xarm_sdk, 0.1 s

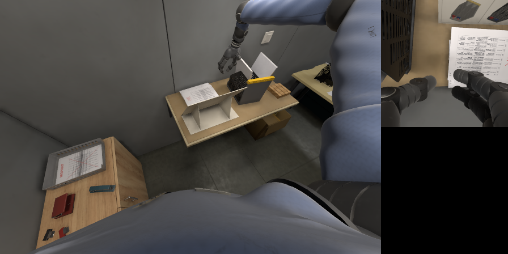R 1002 -354 1163, 10 11 -99, -27 96 8, 26, tips 0 -25 176, 15 24 178, -15 23 178. Base. Head -5 56. Camera 131 -13 1730, 55 -5 -83, -9 -100 0
arm.set_servo_cartesian([1002.2, -353.9, 1163.4, 175.4, 7.1, -165.0])
arm.set_gripper_position(143)
arm.move_thumb(0.0, -24.8, 176.3)
arm.move_index(15.2, 23.6, 178.0)
arm.move_middle(-15.2, 23.3, 177.7)
base.move(0.0, 0.0, 0.0)
head.move(-5.0, 56.1)

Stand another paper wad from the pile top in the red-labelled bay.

arm.set_servo_cartesian([1001.8, -336.7, 1100.8, 175.4, 4.4, -164.4])
arm.move_thumb(0.0, -24.6, 176.3)
arm.move_index(15.2, 23.9, 177.8)
arm.move_middle(-15.2, 22.8, 177.9)
